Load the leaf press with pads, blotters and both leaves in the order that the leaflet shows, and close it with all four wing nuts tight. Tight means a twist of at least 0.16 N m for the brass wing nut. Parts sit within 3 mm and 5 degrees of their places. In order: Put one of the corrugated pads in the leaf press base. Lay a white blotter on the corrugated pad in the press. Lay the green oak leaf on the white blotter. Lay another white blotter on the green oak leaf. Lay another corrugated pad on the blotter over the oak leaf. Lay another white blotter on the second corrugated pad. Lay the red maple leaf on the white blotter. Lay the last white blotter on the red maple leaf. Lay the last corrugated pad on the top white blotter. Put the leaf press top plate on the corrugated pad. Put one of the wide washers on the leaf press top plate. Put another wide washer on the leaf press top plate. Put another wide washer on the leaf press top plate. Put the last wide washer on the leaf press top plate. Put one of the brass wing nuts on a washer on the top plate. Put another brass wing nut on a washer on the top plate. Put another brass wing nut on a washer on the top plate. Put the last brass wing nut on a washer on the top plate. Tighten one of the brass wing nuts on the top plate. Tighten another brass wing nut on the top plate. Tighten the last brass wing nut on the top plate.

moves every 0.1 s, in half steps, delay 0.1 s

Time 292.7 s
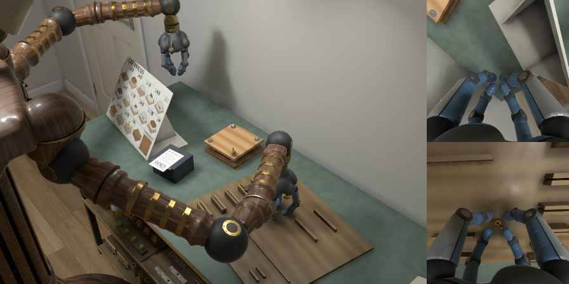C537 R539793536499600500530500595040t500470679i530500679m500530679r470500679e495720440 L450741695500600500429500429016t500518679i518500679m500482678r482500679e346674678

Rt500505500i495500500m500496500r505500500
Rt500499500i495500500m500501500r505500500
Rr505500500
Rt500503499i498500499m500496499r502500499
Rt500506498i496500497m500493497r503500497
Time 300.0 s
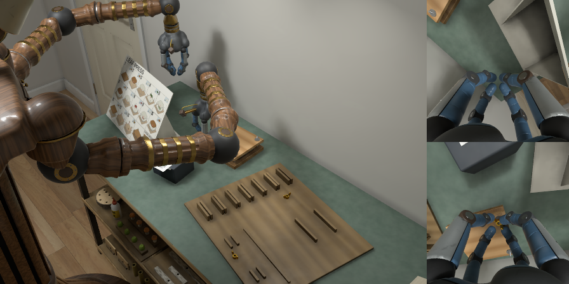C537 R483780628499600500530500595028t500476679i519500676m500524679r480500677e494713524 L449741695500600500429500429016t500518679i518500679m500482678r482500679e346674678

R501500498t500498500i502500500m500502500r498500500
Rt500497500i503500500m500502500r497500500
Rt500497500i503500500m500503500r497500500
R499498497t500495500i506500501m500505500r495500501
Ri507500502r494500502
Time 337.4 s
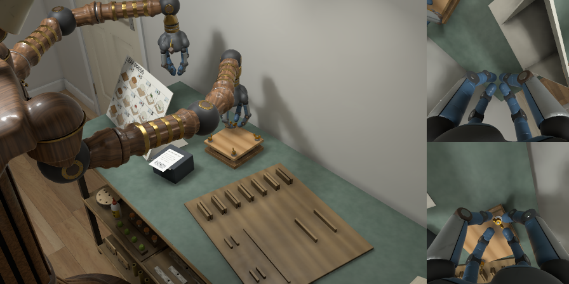C537 R507780651500600500588500452041t500470679i526500677m500530679r474500677e480705549 L449741695500600500429500429016t500518679i518500679m500482678r482500679e346674678

hold
Ri502500501r498500501
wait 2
R499474497i501500500 L511508474500488500500
R503452492500496500500t500504500i497500500m500497500r503500500 L522518449501476498500
R522440474502478501500t500509500i492500500m500492500r508500500 L532526427501468498500e532516492
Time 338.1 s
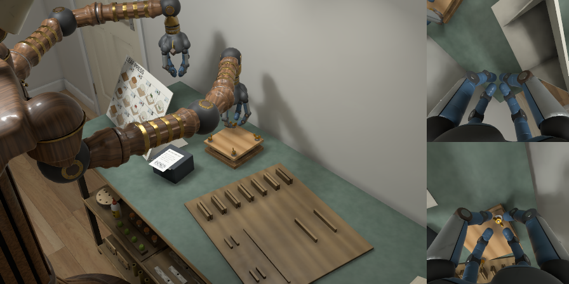C537 R507776651500600500588500453041t500469679i530500679m500530679r470500679e480704549 L451742692500600500434500425016t500518679i518500679m500482678r482500679e346674678

R543446451501460503500t500512500i488500500m500488500r512500500 L537530413501460498500e537516490
R557464433501452503500t500504498i495500498m500495498r505500498 L541532406501458496500e540520489
R564486427501450503500t500502500i498500500m500498500r502500500 L543534409501458496500e541526487
R566504428501450503500t500501500i499500500m500499500r501500500e529500447 L542534411499456496500e547524487
R562516433503450503500t500505499i495500499m500495499r505500499e524504455 L540536410498456495500e548522479
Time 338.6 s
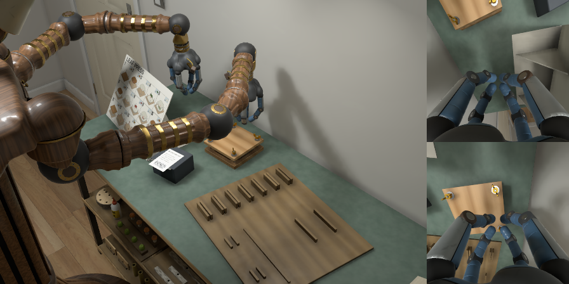C537 R521767637499600502600501491023t500479679i521500678m500522678r479500678e490700537 L462751669503600502467502406016t500518679i518500679m500482678r482500679e355678676

R549520445502460501500t500502500i498500500m500498500r502500500 L538536410498456495500e549526481
R530520462502472501500t500501499i498500499m500499499r502500499 L540536410498458495500e557526478
R513512481500486500500t500502499i497500498m500497498r504500498 L539538412499458496500
R503504492500496500500t500501500i500501500m499500500r500499500 L539540414498456495500
Rt500502499i497500499m500497499r503500499 L539542414498456495500e553532470
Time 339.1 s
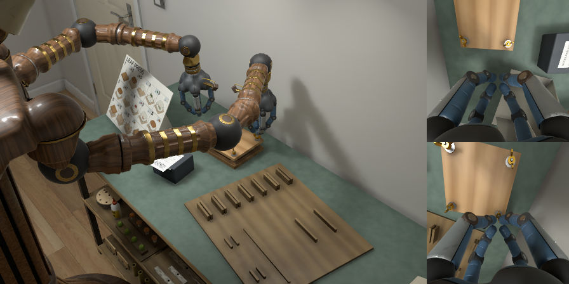C537 R530772627497600503598502518015t500483678i517500677m500517677r483500677e496702526 L474762645506600502508502400016t500518679i518500679m500482678r482500679e367684671

Rr502500499 L535542419497458497500e556526467
Rm500497499 L530536434497468497500
L520528454499476497500
R498496499 L508514477
L499504491499496497500
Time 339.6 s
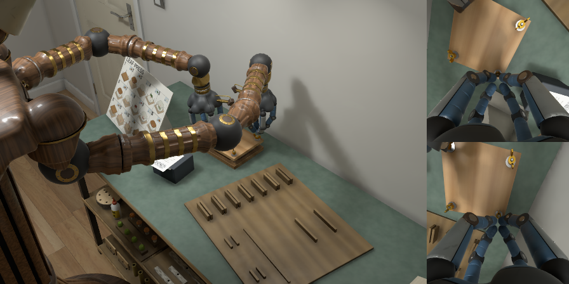C537 R530772627497600503598502518011t500484677i515500677m500515676r485500676e496702526 L483772628507600502538500408016t500518679i518500679m500482678r482500679e380690663

L496498501499500497500
L497498501
hold
hold
hold
hold
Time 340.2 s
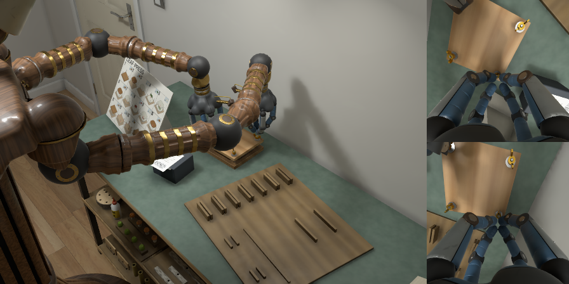C537 R530772627497600503598502518011t500485677i515500677m500515676r485500676e496702526 L483772628508600502538499408016t500518679i518500679m500482678r482500679e380691663

hold
hold
hold
R497498501 L497498501
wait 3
R496514501t500501500i498500499m500498499r502500499
R494530504t500504498i493500496m500494496r507500496
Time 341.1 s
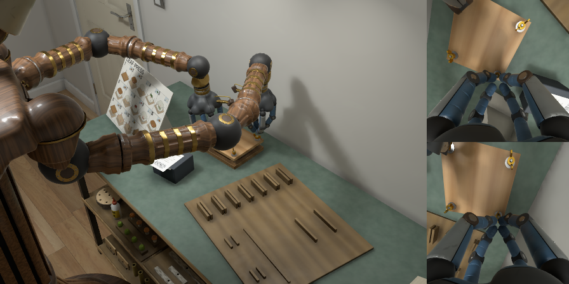C537 R530772627497600503598502518011t500485677i515500677m500515676r485500676e496702527 L483772628508600502538499408016t500518679i518500679m500482678r482500679e379691664

R494536504t500506497i491500495m500491495r509500495
R497530501500506500500i493500496m500493496
R496516499500540500500t500501500i498500500m500498500r502500500e485532514
R497508497497576501500t500498501i503501502m500503502r497501502e481536517
R499508497497594503500t500499501i501501501m500501501r499501502e484526516
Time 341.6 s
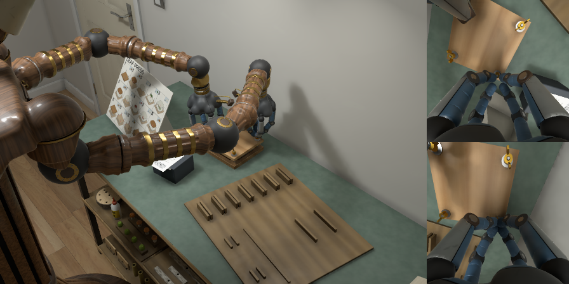C537 R530779628497600503600503506004t500487676i511499674m500511674r490499674e494708528 L482772628508600502538499408016t500518679i518500679m500482678r482500679e379691663

R499508497497596501500r499500501e490516516
R499506497497596501500t500501500i498500499m499499500r501500500e490514509
R497504497497598501500t500503499i497500499m498497499r502501499
R496502499497598503500t500502499i498499499m498498499r501501499e475538523
R496500499497596503500i499499500m498499500r500501500e462554529 L498498499
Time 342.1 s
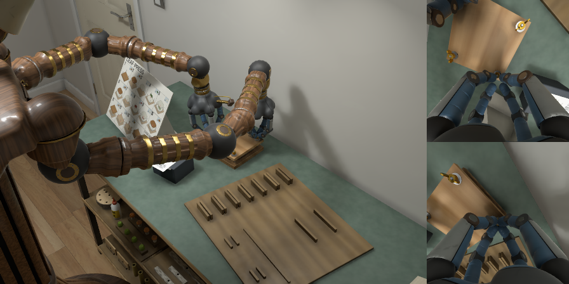C537 R530780628497600503567504426007t500486677i513500676m501513675r488499676e492713529 L483772628508600502538499408016t500518679i518500679m500482678r482500679e379691663

R497502497497594501500t500501500i501499501m498501501r498501501
R497482497497564501500t500500501
R497460497i502499501r497501502
R497460497501472498500i501500500m498501500r498500501e514460503
R497480497501428496500t500496501i504501502m501504502r496500502e524444492
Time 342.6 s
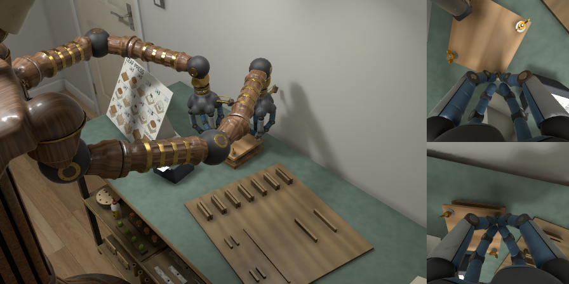C537 R530776628497600503509503400009t500486678i514499677m499514677r486500677e487720532 L483772628508600502538499408016t500518679i518500679m500482678r482500679e379691663

R499496497501408496500e518450496 L497508501500504500500
R501498498503404499500t500497501 L499524504502510501500
R498498499503402499500 L498532506502510501500
R499498497503404499500e500486506 L499530504
R499498497503404499500 L499524502501514498500
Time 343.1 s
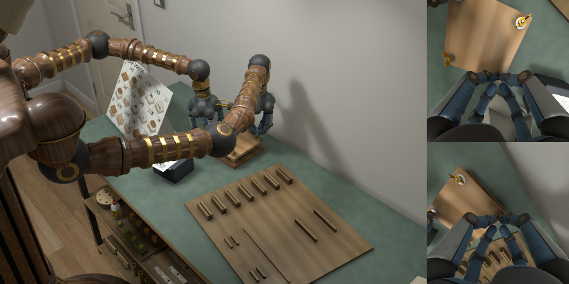C537 R530774628498600502578503438016t500482679i518500679m500518679r483500678e492711529 L483777629508600502534500406016t500518679i518500679m500482678r482500679e380693663

R499496497503406499500 L499512497504548499500e506504496
R496498499503408497500 L498502499508580501500e510490495
R499498497503408497500 L498498499508594503500
R499498497503408499500e499486510 L496498499508596503500e505496493
R496498499503408499500 L497498501508594503500
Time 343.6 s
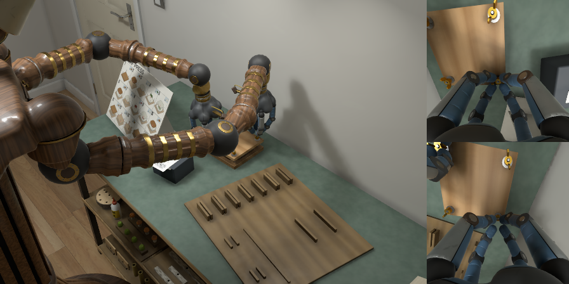C537 R530774628498600503597501522016t500482679i518500679m500518679r483500678e493709528 L483780629508600502482504402016t500518679i518500679m500482678r482500679e380693663

R496496501503408499500 L497498501508594501500t500499500m500501500e508492496
R496498499501408496500 L498500499508596503500
R498498499503408497500e496488511 L497498501508596503500e507496498
R498498499503408499500 L497498501508594503500
R498496499503408497500 L497498501508594501500e505494498
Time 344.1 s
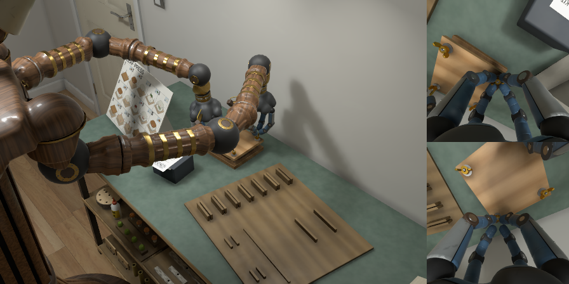C537 R530774628497600503545499589016t500482679i518500679m500518679r483500678e494706528 L483780629508600502411508454016t500518679i518500679m500482679r482500679e381691663

R496498499503408497500e498492512 L498500499508594503500
R497498497501408496500 L498498499508594503500
R499496497501408496500 L498498499508596503500
R496500499503410499500e495492513 L498498499508596501500e505500498
R498498499503410499500 L498498499508594501500
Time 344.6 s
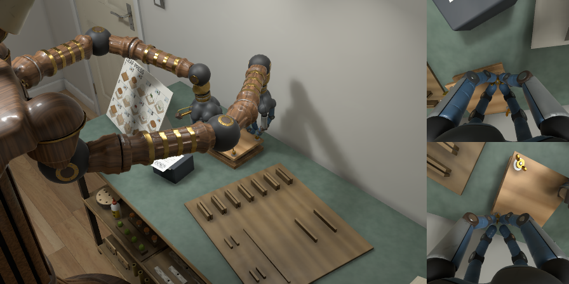C537 R530774628498600503460497591016t500482679i518500679m500518679r483500678e495704527 L483780629508600502409506542016t500518679i518500679m499482679r482500679e381689663

R499496497503408497500 L496498499508594503500e503496497
R496498499503408497500 L496498499508596503500t500499499
R496498499503408497500 L498498499508596503500m502501500e506498496
R496500499503408497500 L498500499508594503500m503501500
R498496499503408497500e496492511 L499498497508594501500e507498498
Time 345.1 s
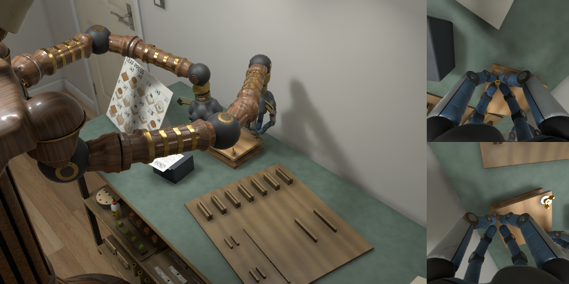C537 R530774628497600503404496528016t500482679i518500679m500518679r483500678e495702527 L483780629508600502477500597016t500517679i518500679m498482679r482500679e381687663

R498508499501430496500 L497498497508596501500
R499528497501466498500 L496498499508596501500m503501500e503498497
R496538499500504500500e486528516 L498498499508594503500
R496524499499548502500 L497498501508594503500t500500499m504501500e506500496
R496510499497582501500 L498500499508596503500m503502499
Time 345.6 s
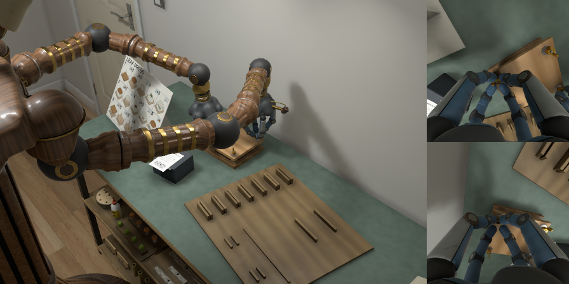C537 R530779628497600503402498481016t500482679i518500679m500518679r483500678e494703528 L483780629508600502562493578016t500517679i518500679m499481680r482500679e381686662

R498494499497594501500 L498496499508596501500t500501500m503501499e505496498
R494500498497596501500 L496498499508594501500t500500501
R496496499497596501500i499501499r500498500e492508512 L496482499506570500500m502501499
R498496499499596504500r501498500 L496462499502532501500
R496498499499596504500i498502499 L494460498498492499500
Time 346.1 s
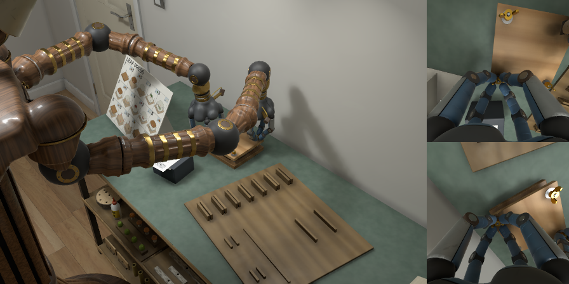C537 R530780628498600502421497561016t500482679i519499679m500518679r482501679e494708528 L483779629508600503599492506017t500519679i518500679m501482679r482500679e381684663

R496498499497594503500r501498500e490504518 L496478499496448499500m499501500e503494499
R498498499497594501500e493496519 L498494499494418500500m498500500e506500496
R498498499497596501500 L499498497492410499500
R496498499497596503500i498502499e490506511 L499500497492408497500e505508498
R496498499497594503500 L498500499492408497500m499499500
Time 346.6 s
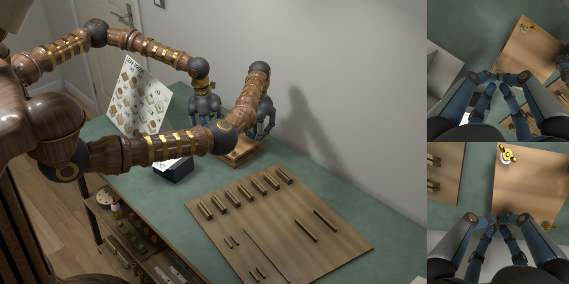C537 R530780628498600503500497600016t500482679i519499679m500518679r482500679e493709528 L482774629508600502585492552015t500518679i518500679m501483679r482500679e381681663

R499498497497594501500r502498499e492504516 L498498499492408497500e506506496
R499498497499596502500 L496498499492408497500
R499498497499596502500 L499496497492408497500e508506496
R497498497497596503500r502499499 L498498499492408499500
R496498499497596503500 L498498499492408499500e508508496
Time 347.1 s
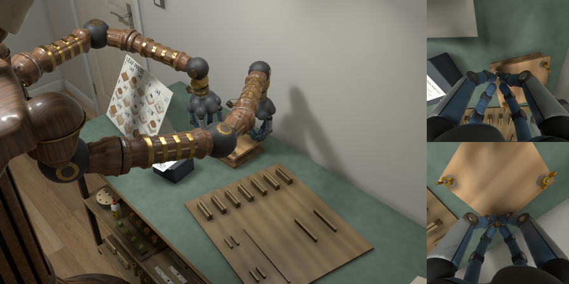C537 R530780628498600503579500562016t500482679i518500679m500518679r482500679e492711528 L482774629509600502514497599016t500518679i518500679m500482679r482500679e380682663

R496498499497594501500 L498500499494408498500
R496496499497594501500 L498498499494410498500e508506496
R496498499499596502500i498501500r502498499 L499498497492410497500
R496498499499596502500 L498496499492408497500e505506498
R496498499497594503500 L498498499492408499500
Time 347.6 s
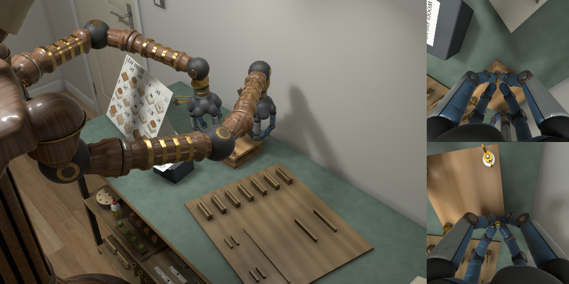C537 R530780628497600503597503476016t500482679i518500679m500518679r482500679e491715529 L482774629508600503433504574016t500518679i518500679m500482679r482500679e380683663

R498498499497594503500e490500518 L498498499492408499500e506506496
R496498499497596501500r502498499 L498500499492408497500
R499494497497592501500 L498498499492408497500e505506498
R497480497499558502500 L496498499492408497500
R499458497500520500500i499501499 L498498499492410497500e505506498
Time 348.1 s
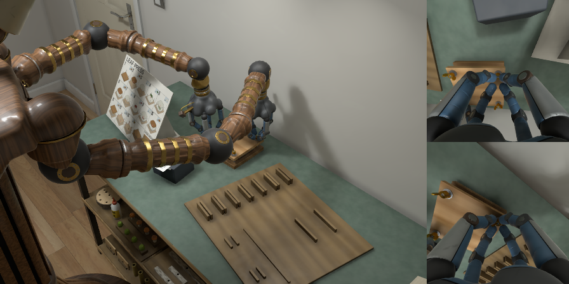C537 R530780628497600502542503409016t500482679i517500679m500518679r483500679e489718531 L482774629508600502400508495016t500518679i518500679m500482679r482500679e380683663

R499460497501480498500r501498499e511458506 L496498499492410497500
R498480499501438498500i501499499r499501500e517436500 L498498499492408497500
R499494497501414496500i501499500e519436500 L498498499492408497500
R501498496503408499500 L498500499492408499500
R501498496503406499500i501500501 L498498499492408499500
